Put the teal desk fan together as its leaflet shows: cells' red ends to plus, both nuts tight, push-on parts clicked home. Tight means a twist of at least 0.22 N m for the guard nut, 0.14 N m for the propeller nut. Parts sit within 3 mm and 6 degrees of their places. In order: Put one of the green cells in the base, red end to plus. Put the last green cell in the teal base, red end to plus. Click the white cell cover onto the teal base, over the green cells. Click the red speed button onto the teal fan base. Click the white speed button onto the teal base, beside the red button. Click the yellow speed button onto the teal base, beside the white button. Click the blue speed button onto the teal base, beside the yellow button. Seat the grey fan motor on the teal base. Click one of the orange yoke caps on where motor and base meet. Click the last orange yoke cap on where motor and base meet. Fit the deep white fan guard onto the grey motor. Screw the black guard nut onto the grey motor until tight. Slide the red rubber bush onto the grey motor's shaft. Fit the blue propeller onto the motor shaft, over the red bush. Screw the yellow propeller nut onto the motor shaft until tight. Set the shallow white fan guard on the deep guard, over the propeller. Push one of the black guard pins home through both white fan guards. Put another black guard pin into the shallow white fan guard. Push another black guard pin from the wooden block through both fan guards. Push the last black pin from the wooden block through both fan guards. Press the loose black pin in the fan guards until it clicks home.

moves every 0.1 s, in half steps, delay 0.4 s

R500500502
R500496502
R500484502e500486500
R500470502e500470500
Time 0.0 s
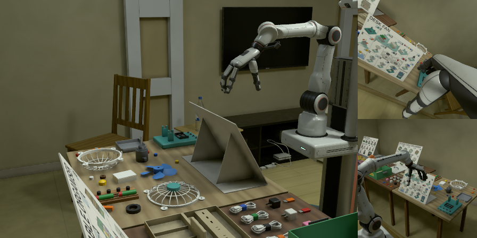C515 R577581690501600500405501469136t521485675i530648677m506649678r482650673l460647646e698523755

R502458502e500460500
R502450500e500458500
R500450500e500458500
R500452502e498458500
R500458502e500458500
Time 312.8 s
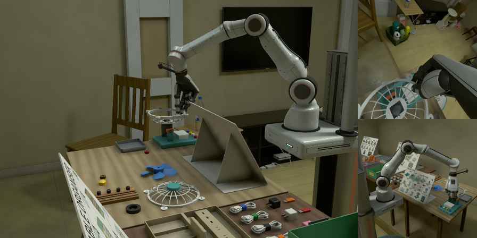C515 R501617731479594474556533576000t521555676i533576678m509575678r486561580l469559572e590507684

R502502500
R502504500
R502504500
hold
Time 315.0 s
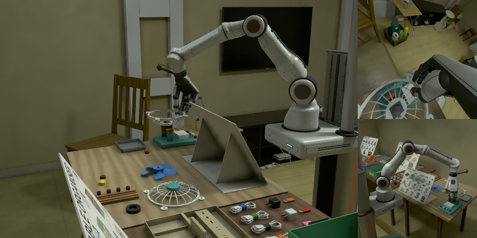C515 R501618731481595475557531576025t521543676i533589678m509589678r486560584l469557576e588508684

Rl500500502
Rr500499502l500500502
hold
Rl501499501
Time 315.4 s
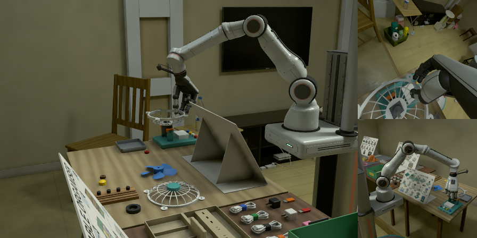C515 R501618731481595475557531576032t521540677i533592678m509593678r486558592l470556581e588508684

R502492500t500495500i500506500m500505500l501499501
R504482500t500489500i500511500m500511500
R504466498502500500500t500484500i500516500m500515500
R502452498i500512500m500512500
R499440488500494500500
R494430469500486498500
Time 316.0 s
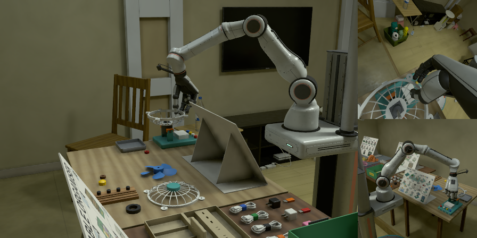C515 R501618731481595475557531576034t521539677i533594678m509594678r486557594l470556584e588508684

R488430443502474498500
R478444414504462498500
R473464396504452496500
R472482388506448496500
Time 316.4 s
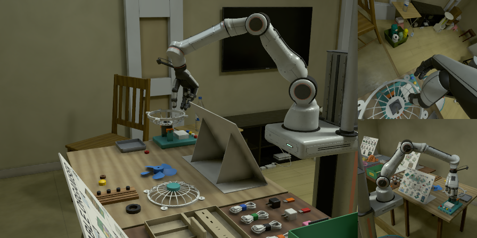C515 R501609730482595476556531577065t521524677i533610678m509610678r486557594l470555584e591506682

R472494386504448498500
R472498388504448500500
R472498388504446500500
R472496388504446502500
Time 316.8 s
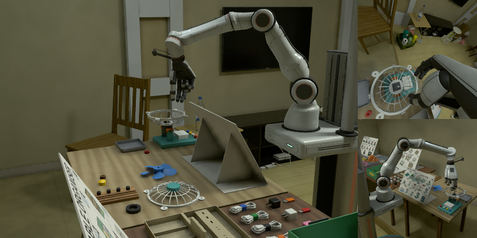C515 R497597713490596474534527590066t521523677i533610678m509610678r486557594l470555584e595502675

R474498386504448502500
R474498388504448504500
R472498388504448504500
R474498388502448504500
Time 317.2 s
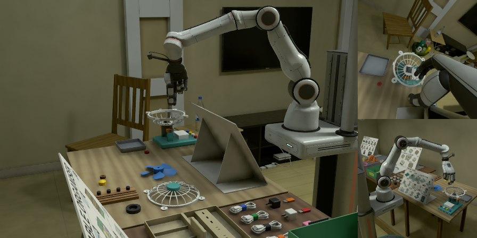C515 R491596689502597477496523597066t521523677i533610678m509610678r486557594l470555584e597500666

R474498386502448504500
R474498388502448504500
R474498386502448506500
R474498386500448506500
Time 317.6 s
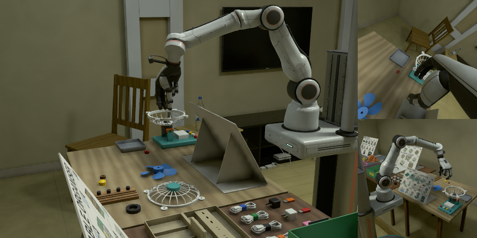C515 R485596664509598484458518589066t521523677i533610678m509610678r486557594l470555584e598499659

R474498388500448506500
R474500388500446506500
R476504388497448508500
R474510388497448508500
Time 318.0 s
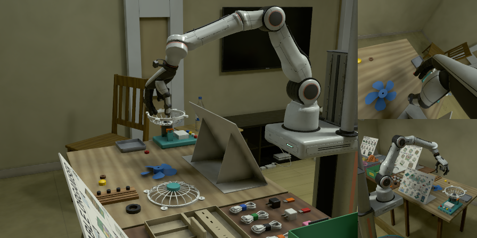C515 R479596640512599491426515566066t521523677i533610678m509610678r486557594l470555584e597501653

R474520390497448508500
R475532396497450508500
R477546400495454508500
R479558406496456506500
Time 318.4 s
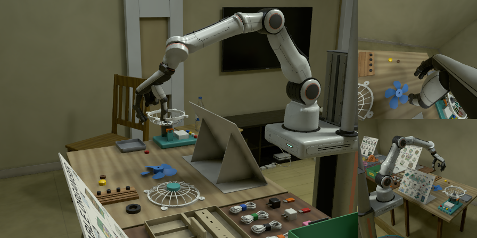C515 R474597615512599498406512531066t521523677i533610678m509610678r486557594l470555584e594503647

R478566412496458506500
R478570412494458506500
R480570416494460506500
R480572416494460506500
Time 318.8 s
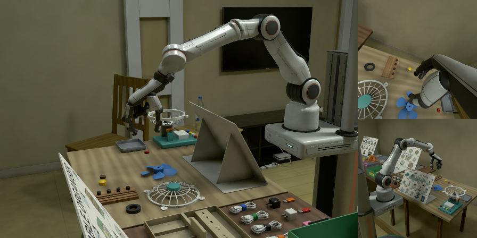C515 R468604592508600502400508494066t521523677i533610678m509610678r486557594l470555584e587510640

R478570414492460505500
R478570416492460505500
R478566422492462505500
R481560432492466505500
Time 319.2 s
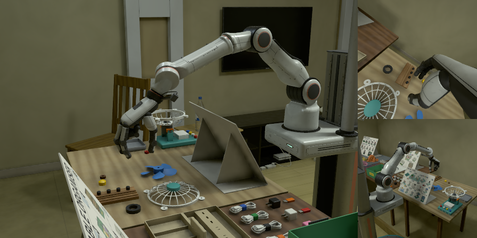C515 R464619572505600504407506463066t521523677i533610678m509610678r486557594l470555584e578522633

R484544449494476504500
R490530465494484504500
R493514483494492502500
R496504498
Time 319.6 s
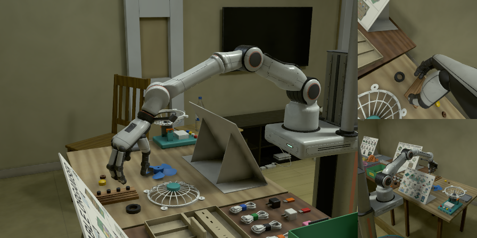C515 R460634553502600502423503436066t521523677i533610678m509610678r486557594l470555584e569541625

hold
R500498504498500502500
hold
hold
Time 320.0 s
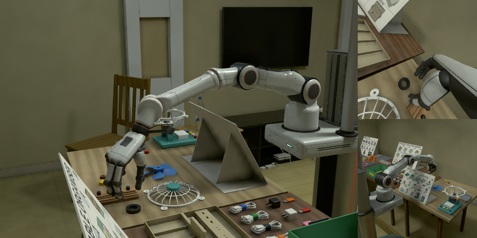C515 R457642544500600501433500426066t521523677i533610678m509610678r486557594l470555584e565556622

R502498502
hold
R502498504
hold
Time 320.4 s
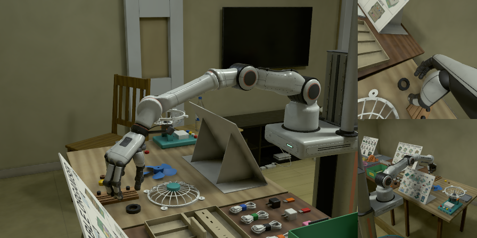C515 R457642544499600500433499426066t521523677i533610678m509610678r486557594l470555584e565556623

hold
hold
R508504497
R515514489
R524530478
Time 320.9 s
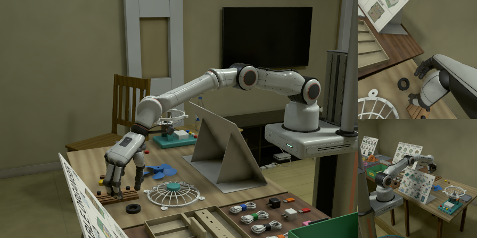C515 R457642545499600499433499426066t521523677i533610678m509610678r486557594l470555584e565556623

R528540474
R521538483
R511530493
R502520500
R502512502
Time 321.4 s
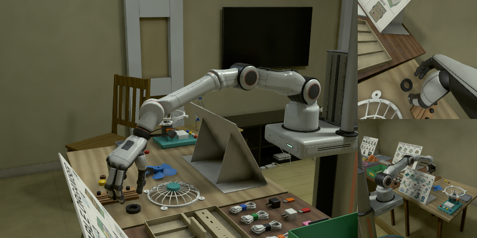C515 R460647541499600499433499426066t521523677i533610678m509610678r486557594l470555584e566556620

hold
R502500504
Rt501499500
hold
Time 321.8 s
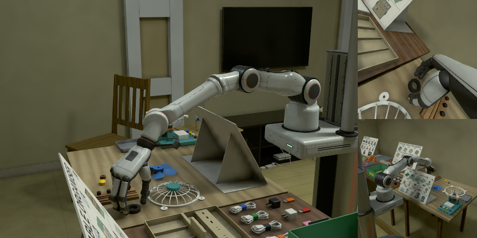C515 R462653539499600500433499426066t521523677i533610678m509610678r486557594l470555584e566558619

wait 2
R502498502t500502500i500498500m500497500
Rt500505500i500495500m500495500
Rm500495500
Ri500495500m500495500
Rt500504500i500496500m500495500
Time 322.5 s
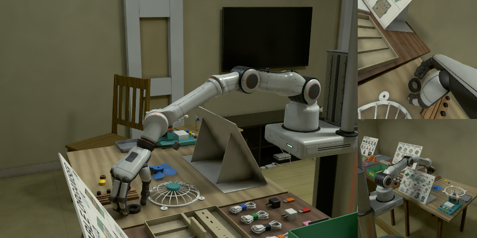C515 R462653539499600500433499426065t521523676i533610678m509610678r486557594l470555584e566558619

Rt500504500i500496500m500495500
Rt500504500i500496500m500495500
Rt500505500i500496500m500494500
Rt500505500i500496500m500494500
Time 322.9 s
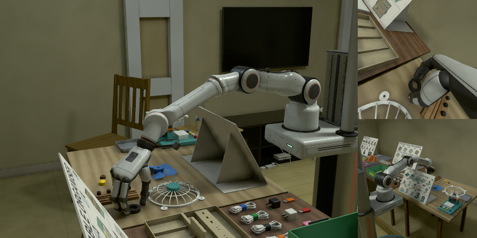C515 R462653539499600500433499426056t521527677i533604678m509604678r486557594l470555584e566558619

Rt500505500i500496500m500494500
Rt500500499i500496500m500500499
Ri500496500
Rt500505499i500499500m500497499
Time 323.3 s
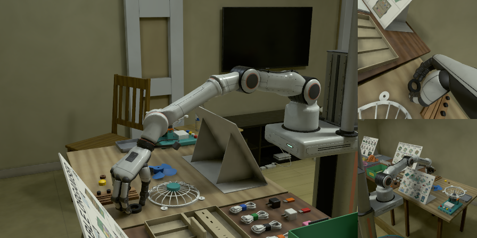C515 R462653539499600500433499426046t521530677i533599678m509597678r486557594l470555584e566558619

Rt501512499i500498499m499493499r500501497l500501498
Rt501517498i499495499m499491498r500500496l501500496
Rt501518497i499494498m500491497r500500496l501501496
Rr500500496l501501496
Rm500490497r500500496l501501496
